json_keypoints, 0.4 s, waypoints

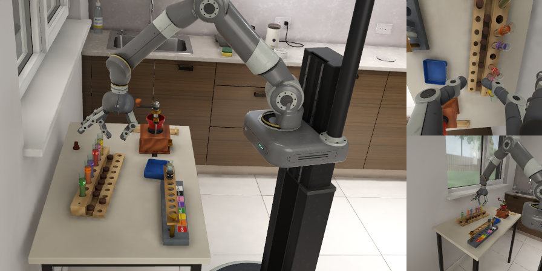R 578 -276 186, 5 -2 -100, 95 -31 6, 31, tips 0 -28 175, 30 125 157, 0 26 178, -30 125 157. Base. Camera 887 1380 1059, -33 -83 -45, -94 33 9
{"arm": {"points": [572.0, -274.3, 306.3, 554.0, -268.4, 185.1, 602.5, -284.5, 187.9], "thumb": [0.0, -28.5, 175.4], "index": [30.3, 124.6, 156.9], "middle": [0.0, 26.1, 178.0], "ring": [-30.3, 124.9, 156.7]}, "base": [0.0, 0.0, 0.000]}

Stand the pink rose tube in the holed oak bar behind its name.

{"arm": {"points": [623.5, -338.0, 291.7, 607.2, -331.7, 170.2, 655.7, -349.4, 173.8], "thumb": [0.0, -28.6, 175.4], "index": [30.3, 124.4, 157.1], "middle": [0.0, 26.1, 177.9], "ring": [-30.3, 124.5, 157.0]}, "base": [0.2, 0.0, 0.000]}
